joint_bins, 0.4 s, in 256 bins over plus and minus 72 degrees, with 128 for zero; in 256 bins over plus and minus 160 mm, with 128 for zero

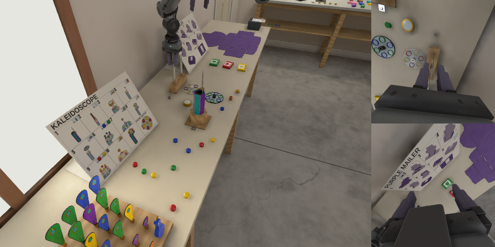R joints 9 10 -20 108 17 -107 38, 479 -204 371, 16 -10 -98, -56 -83 -1, 94. L joints 63 28 -107 70 -55 -12 42, 474 207 188, 0 0 -100, 100 0 0, 24. Torso joints 746. Base. Camera -36 1245 778, 29 -68 -67, -92 -38 -1

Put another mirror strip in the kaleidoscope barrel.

128 128 128 128 128 128 128 255 128 128 128 128 128 128 128 0 128 128 128 128
